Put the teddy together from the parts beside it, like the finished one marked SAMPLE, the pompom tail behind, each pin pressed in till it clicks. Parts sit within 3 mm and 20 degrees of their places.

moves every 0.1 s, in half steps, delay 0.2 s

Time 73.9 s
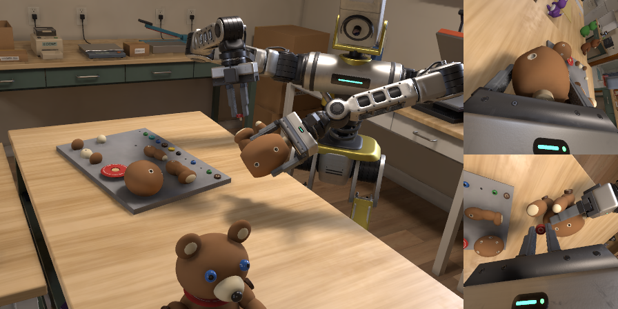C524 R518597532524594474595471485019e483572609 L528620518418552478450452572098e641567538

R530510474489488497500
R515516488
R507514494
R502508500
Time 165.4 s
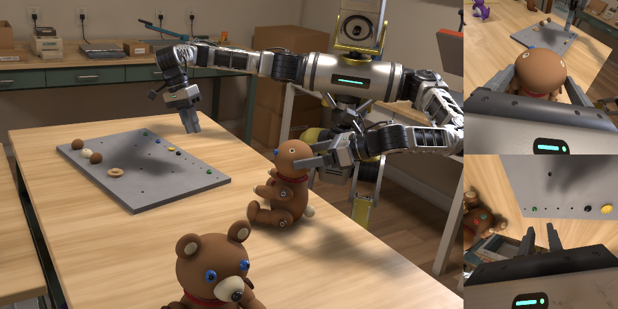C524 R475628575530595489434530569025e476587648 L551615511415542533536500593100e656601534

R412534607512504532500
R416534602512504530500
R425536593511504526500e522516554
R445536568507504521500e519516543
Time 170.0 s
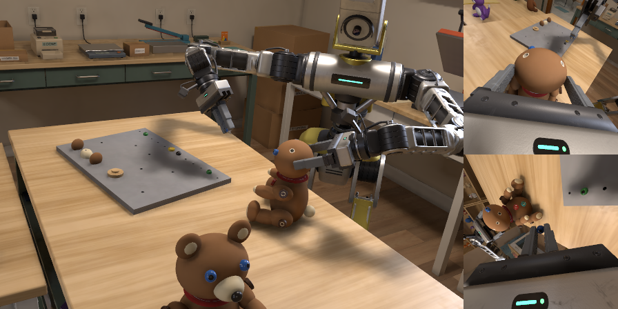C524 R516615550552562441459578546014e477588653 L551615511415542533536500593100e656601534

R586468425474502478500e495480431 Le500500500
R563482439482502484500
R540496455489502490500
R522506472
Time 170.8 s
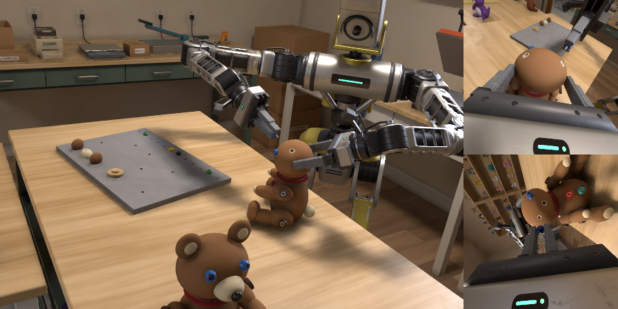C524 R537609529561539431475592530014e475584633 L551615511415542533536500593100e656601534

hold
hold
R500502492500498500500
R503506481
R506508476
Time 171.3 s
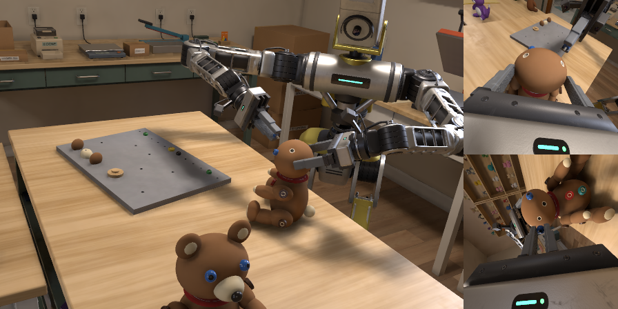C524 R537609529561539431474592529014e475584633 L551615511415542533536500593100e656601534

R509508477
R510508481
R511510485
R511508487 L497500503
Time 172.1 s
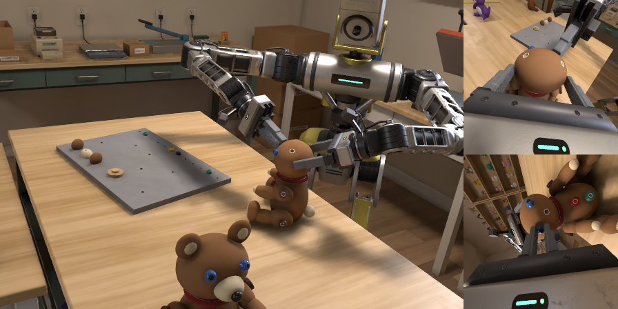C524 R541612522561539431474592529014e476583624 L551615511415543532535500594100e656601534

hold
R507504496 L492500510
R502502500 L495500505
R499500502 L499500502
R495498505 L500500500
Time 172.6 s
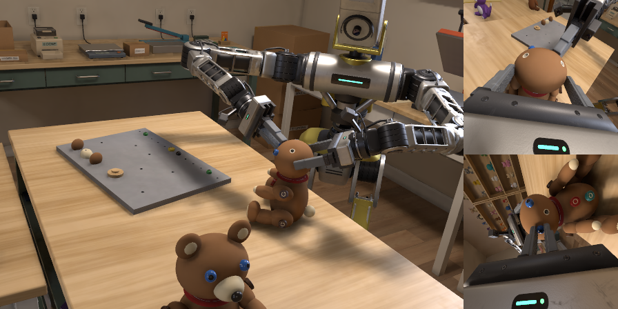C524 R541612522561539431474592529014e476583624 L551615511415543531535500594100e657601534

hold
R497496503
hold
hold
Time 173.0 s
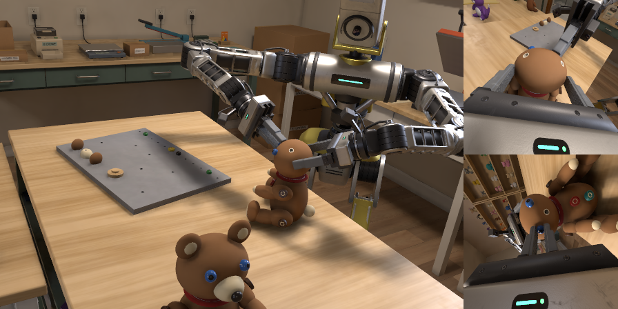C524 R541612522561539431474592530014e476583625 L551615511415542533536500593100e656601534

R497496503500498500511
hold
R499498502500500500500
R500500500
hold
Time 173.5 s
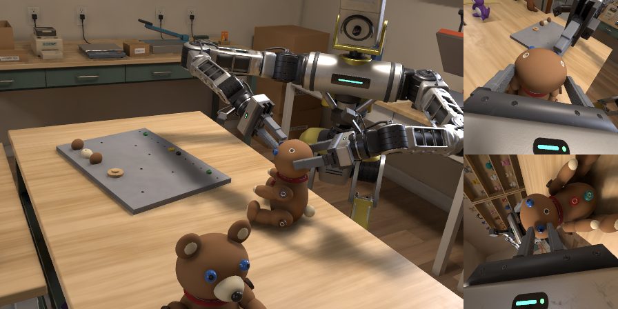C524 R540612522561539432474592530025e476584625 L551615511415542533536500593100e656601534

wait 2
R495498505
R488494511
R473490523500502502500
R455488534500502506500
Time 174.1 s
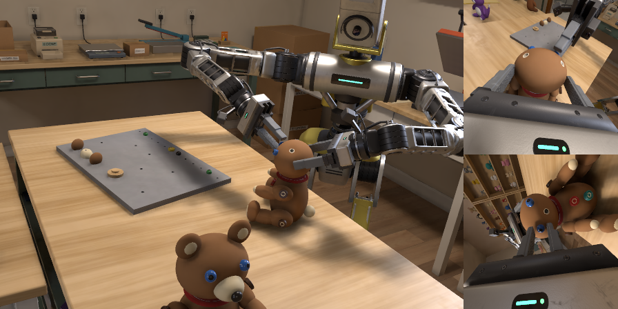C524 R539611523561539432474592530025e476584627 L551615511415542533536500593100e656601534

R427498539501506514500
R405510541504512524500
R384524538506516532500
R371534535505516538500
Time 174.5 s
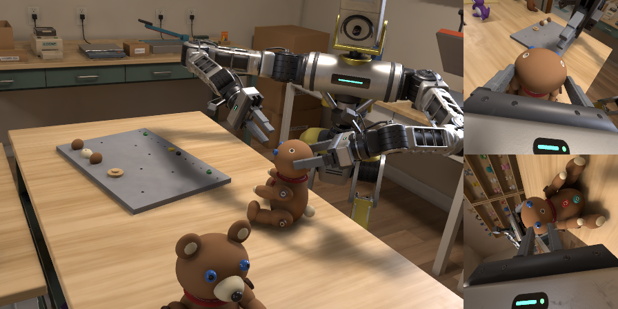C524 R527610531555545430468589532025e475585640 L551615511415542533536500593100e656601534

R364538532506516542500
R364538534511518543507
R364538534511518543500
R362536535511518543500
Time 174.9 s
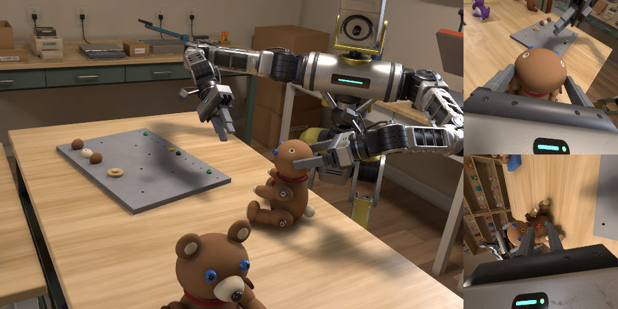C524 R499617539532561427449576541028e477588652 L551615511415542533536500593100e656601534

R363536537513516542500
R363536537515516542500
R363536537517516541500
R363534537517514541500
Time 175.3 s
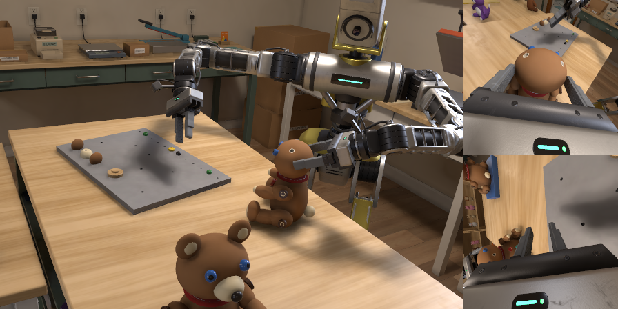C524 R470625547502572431434553554032e478589657 L551615511415542533536500593100e656601534

R363532537517514541500
R365532538518516539500
R374532534518514537500
R386532529517512533500
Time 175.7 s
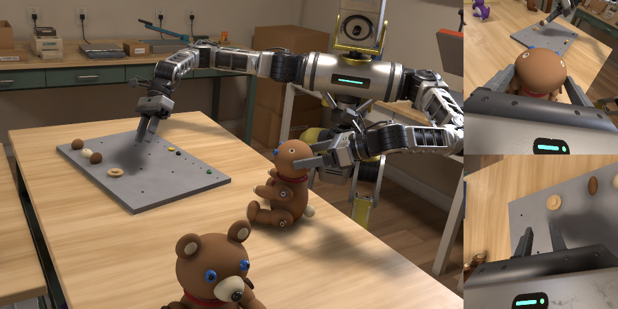C524 R436633557469577444430521568032e477589656 L551615511415542533536500593100e656601534

R414532518513508526500
R444530506508506516500
R470524495
R486516493
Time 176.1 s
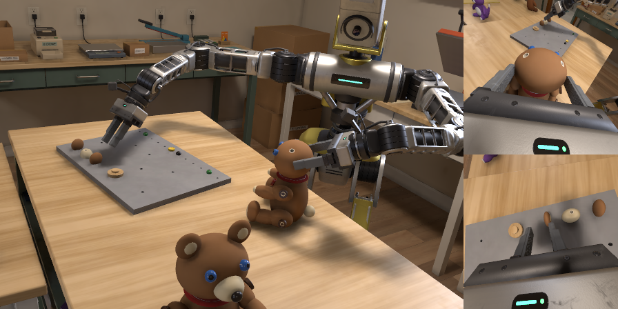C524 R418639562452575454432502573032e476589651 L551615511415542533536500593100e656601534

R497508495
hold
hold
hold
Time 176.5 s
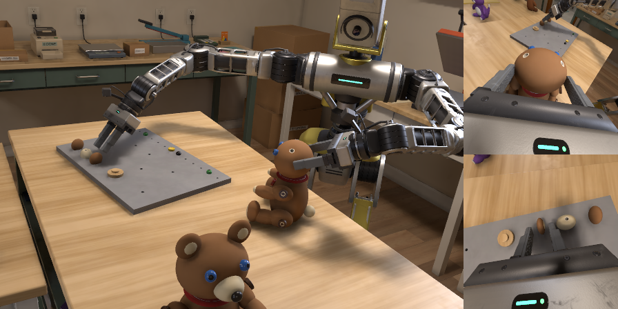C524 R415642561450574455433500574032e476590649 L551615511415542533536500593100e656601534

hold
R497512495
R492524492
R487532489
R486532487
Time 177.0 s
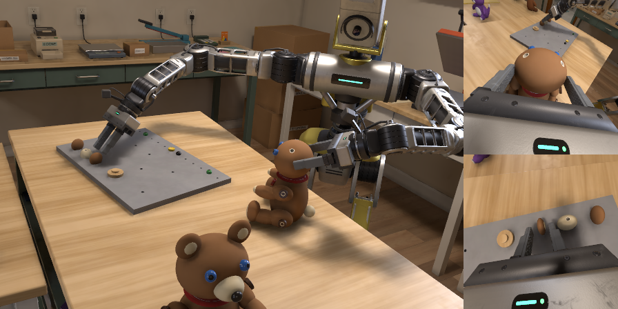C524 R414645560450574455433500574032e476590647 L551615511415542533536500593100e656601534

R491524490
R495514495
hold
R500502500
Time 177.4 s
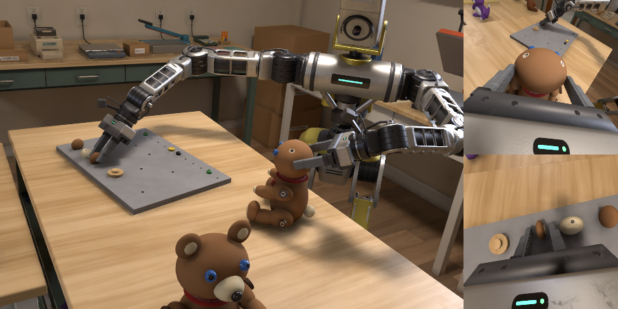C524 R412650558450574455433500574032e475591643 L551615511415542533536500593100e656601534

R500500500500502500468
hold
hold
hold
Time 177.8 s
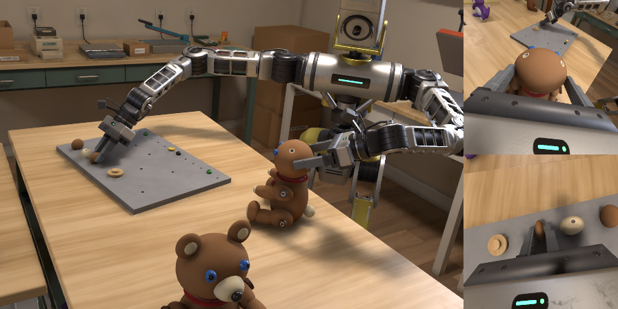C524 R412650558450574455434500575016e475591642 L551615511415542533536500593100e656601534

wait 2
R500494500
R500488500
R500476502
R504466501
R519454495504498499500
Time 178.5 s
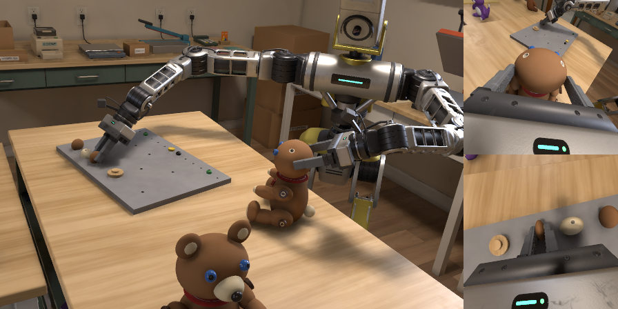C524 R412648558450574456434500575016e475591643 L551615511415542533536500593100e656601534

R540446486506496499500
R570446474509494496500
R594450466511492493500
R611452457513490493500
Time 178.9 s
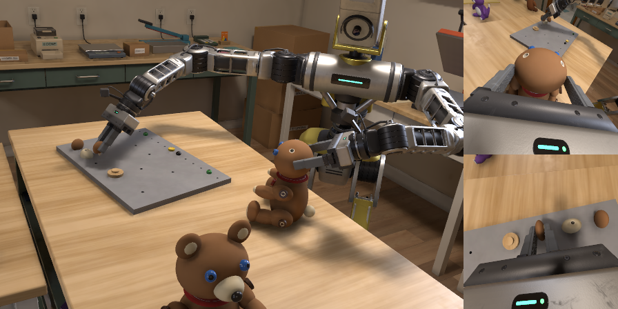C524 R418638556451576457432498573016e476589645 L551615511415542533536500593100e656601534

R618454454514490490500
R622454451514490490500
R622454453514488490500e502476444
R622452453514488490500e506470433
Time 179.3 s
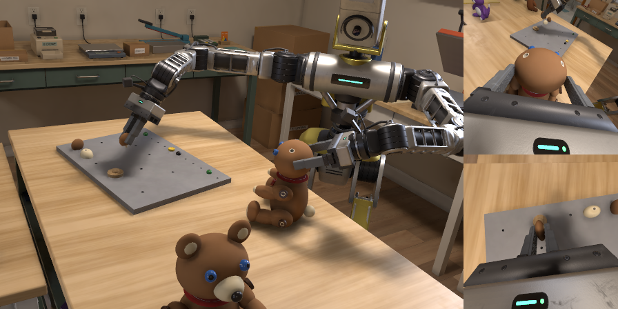C524 R446626545460583461426496567016e475587638 L551615511415542533536500593100e656601534

R622452453514488490500e510472425
R623454455514488490500e515470422
R623454455514488490500
R621454455512488491500
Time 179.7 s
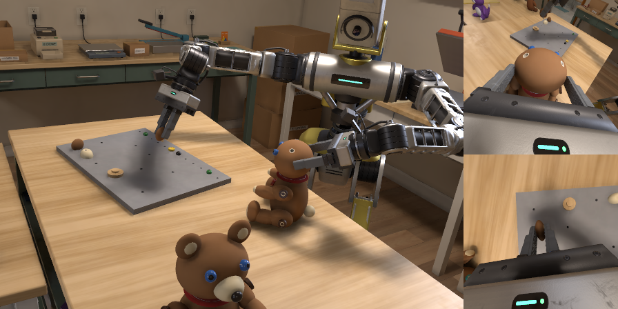C524 R469617536468589466421495561016e477581623 L551615511415542533536500593100e656601534

R620454453512488491500
R620452453512488489500
R623452455512488489500
R621452455512488491500e564460420
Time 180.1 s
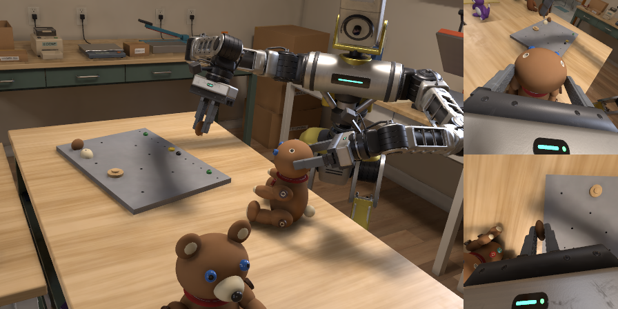C524 R495607526477593473415495553016e485574604 L551615511415542533536500593100e656601534

R620452453510488491500e575456423
R620452453510486489500
R619454455510486489500
R608462460508488490500
